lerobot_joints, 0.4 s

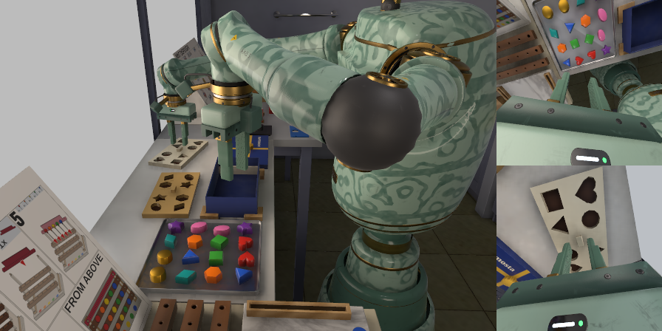R joints 86 34 -86 67 113 -101 -10, 593 -261 907, 1 -1 -100, 96 -27 1, 30. L joints 109 64 -88 127 142 -118 73, 380 263 1069, 0 -1 -100, -51 -86 1, 36. Torso joints 324. Base. Camera 332 873 1367, 4 -90 -43, -100 -3 -1
{"right_j1.pos": 85.9, "right_j2.pos": 34.1, "right_j3.pos": -86.1, "right_j4.pos": 67.2, "right_j5.pos": 112.8, "right_j6.pos": -100.8, "right_j7.pos": -9.8, "right_grip.pos": 27, "left_j1.pos": 109.4, "left_j2.pos": 63.7, "left_j3.pos": -88.4, "left_j4.pos": 126.8, "left_j5.pos": 141.9, "left_j6.pos": -118.5, "left_j7.pos": 73.2, "left_grip.pos": 33, "t1.pos": 324.4, "forward.pos": 0.0, "left.pos": 0.0, "turn_left.pos": 0.0}

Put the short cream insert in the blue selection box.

{"right_j1.pos": 85.3, "right_j2.pos": 33.7, "right_j3.pos": -86.1, "right_j4.pos": 66.6, "right_j5.pos": 112.2, "right_j6.pos": -100.1, "right_j7.pos": -10.3, "right_grip.pos": 27, "left_j1.pos": 109.7, "left_j2.pos": 63.4, "left_j3.pos": -88.5, "left_j4.pos": 126.6, "left_j5.pos": 142.0, "left_j6.pos": -118.7, "left_j7.pos": 73.5, "left_grip.pos": 33, "t1.pos": 324.3, "forward.pos": -0.1, "left.pos": 0.0, "turn_left.pos": 0.0}
